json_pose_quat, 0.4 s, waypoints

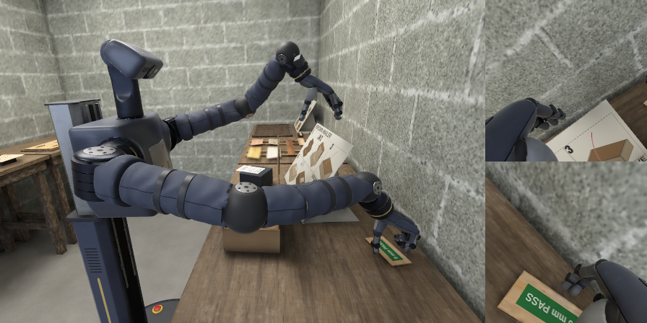R 765 -142 25, 0 0 -100, 99 16 0, 68, tips 15 6 125, 24 88 126, 6 89 126, -10 40 66, -21 40 59. L 623 106 345, 0 0 -100, -100 0 0, 96, tips 15 12 123, 21 -106 124, 4 -106 125, -13 -107 122, -28 -104 102. Base. Camera 410 -744 475, -5 95 -31, 100 4 -4
{"right": {"position": [0.765, -0.142, 0.025], "rotation": [0.000, -0.649, -0.761, -0.002], "gripper": 0.068, "thumb": [0.015, 0.006, 0.125], "index": [0.024, 0.088, 0.126], "middle": [0.006, 0.089, 0.126], "ring": [-0.010, 0.040, 0.066], "little": [-0.021, 0.040, 0.059]}, "left": {"position": [0.623, 0.106, 0.345], "rotation": [0.001, 0.707, -0.707, 0.000], "gripper": 0.096, "thumb": [0.015, 0.012, 0.123], "index": [0.021, -0.106, 0.124], "middle": [0.004, -0.106, 0.125], "ring": [-0.013, -0.107, 0.122], "little": [-0.028, -0.104, 0.102]}, "base": [0.000, 0.000, 0.000]}

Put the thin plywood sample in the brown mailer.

{"right": {"position": [0.765, -0.143, 0.013], "rotation": [0.000, -0.649, -0.761, -0.003], "gripper": 0.038, "thumb": [0.015, 0.015, 0.125], "index": [0.023, 0.081, 0.126], "middle": [0.006, 0.081, 0.125], "ring": [-0.010, 0.040, 0.065]}, "left": {"position": [0.622, 0.106, 0.345]}}
